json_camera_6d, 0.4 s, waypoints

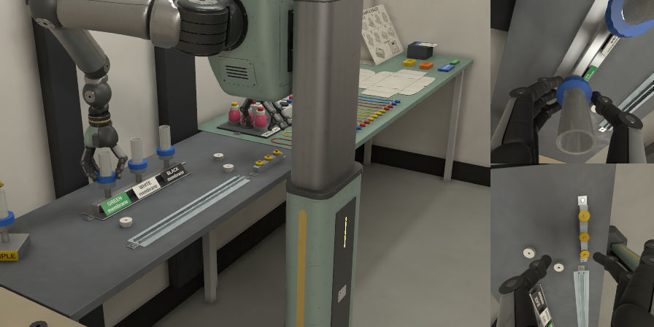R 46 -129 2094, 2 93 36, 84 18 -52, 66, tips 0 -43 145, 23 103 129, 0 41 146, -23 102 129. L -396 27 1796, 1 93 38, 99 4 -11, 51, tips 0 38 145, 23 -22 146, 0 -31 147, -23 -22 146. Base. Camera 806, -1 -93 -38
{"right": {"position": [0.046, -0.129, 2.094], "rotation": [0.545, -0.316, 0.776, 0.838, 0.178, -0.516], "gripper": 0.066, "thumb": [0.000, -0.043, 0.145], "index": [0.023, 0.103, 0.129], "middle": [0.000, 0.041, 0.146], "ring": [-0.023, 0.102, 0.129]}, "left": {"position": [-0.396, 0.027, 1.796], "rotation": [0.116, -0.375, 0.920, 0.993, 0.037, -0.110], "gripper": 0.051, "thumb": [0.000, 0.038, 0.145], "index": [0.023, -0.022, 0.146], "middle": [0.000, -0.031, 0.147], "ring": [-0.023, -0.022, 0.146]}, "base": [0.000, 0.000, 0.000]}

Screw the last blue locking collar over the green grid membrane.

{"right": {"position": [0.047, -0.129, 2.094], "rotation": [0.545, -0.318, 0.776, 0.838, 0.179, -0.516], "gripper": 0.066, "thumb": [0.000, -0.042, 0.145], "index": [0.023, 0.103, 0.128], "middle": [0.000, 0.041, 0.146], "ring": [-0.023, 0.102, 0.129]}, "left": {"position": [-0.394, 0.027, 1.795], "rotation": [0.108, -0.374, 0.921, 0.994, 0.033, -0.103], "gripper": 0.056, "thumb": [0.000, 0.041, 0.145], "index": [0.023, -0.025, 0.146], "middle": [0.000, -0.034, 0.146], "ring": [-0.023, -0.025, 0.145]}, "base": [0.000, 0.000, 0.000]}
